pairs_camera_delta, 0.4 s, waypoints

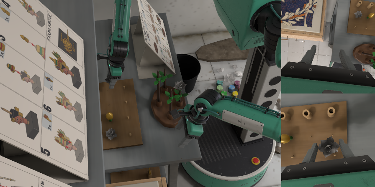R -145 -61 1778, -25 64 72, -23 -76 60, 60. L 143 153 1339, -35 59 72, -6 -79 61, 66. Camera 1467, -5 -61 -79

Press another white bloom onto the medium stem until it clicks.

R: position x=+88 y=-28 z=-66 rotation rx=-1.2 ry=-16.6 rz=-22.2 grip=-9 | L: position x=+0 y=+0 z=+0
